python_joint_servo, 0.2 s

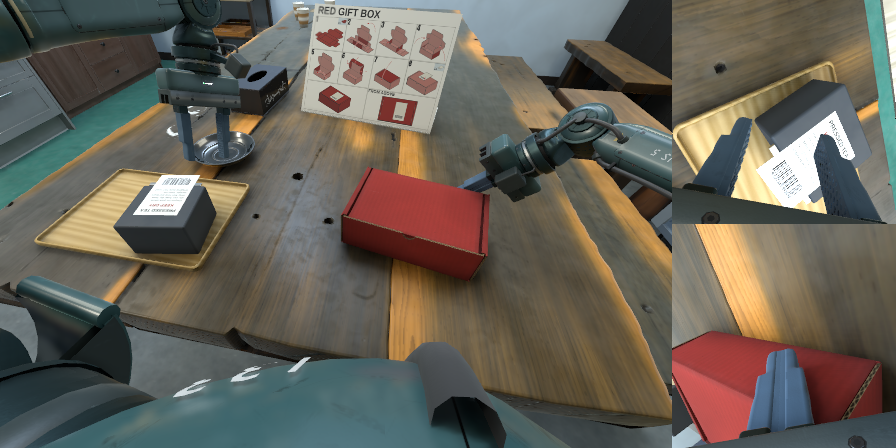R joints 85 29 -91 64 -57 63 26, 590 -77 53, 2 64 -77, -1 -77 -64, 0. L joints 120 52 -123 78 120 -107 88, 435 369 153, -40 -5 -91, -84 41 35, 50. Torso joints 250. Base. Head 18 47. Camera 105 25 418, 65 22 -73, 31 -95 0
right.servo_j([1.485, 0.514, -1.592, 1.119, -0.998, 1.103, 0.453])
right.gripper.move(0.000)
left.servo_j([2.098, 0.912, -2.147, 1.366, 2.100, -1.873, 1.527])
left.gripper.move(0.050)
torso.move(0.250)
base.move(0.000, 0.000, 0.000)
head.move(0.319, 0.816)

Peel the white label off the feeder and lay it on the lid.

left.servo_j([2.092, 0.927, -2.182, 1.265, 2.098, -1.924, 1.667])
